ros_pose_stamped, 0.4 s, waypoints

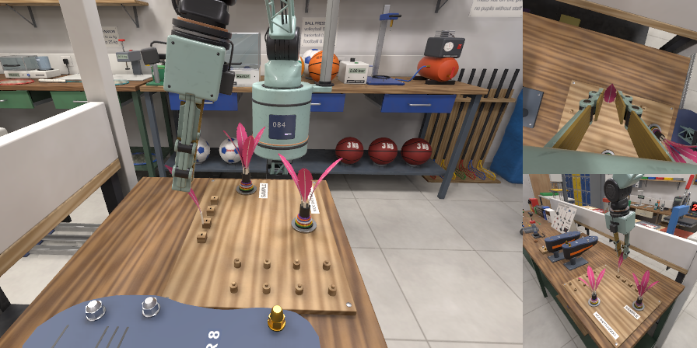R 913 -234 165, 3 -23 -97, -99 -11 0, 31. Camera 1383 -77 411, -89 -1 -46, -2 100 0
pose: {position: {x: 0.9129, y: -0.2341, z: 0.1654}, orientation: {x: 0.739, y: -0.664, z: 0.087, w: 0.076}}
gripper: {position: 0.0313}

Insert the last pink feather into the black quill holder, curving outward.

pose: {position: {x: 0.9121, y: -0.1965, z: 0.2263}, orientation: {x: 0.896, y: -0.428, z: 0.103, w: 0.050}}
gripper: {position: 0.0311}
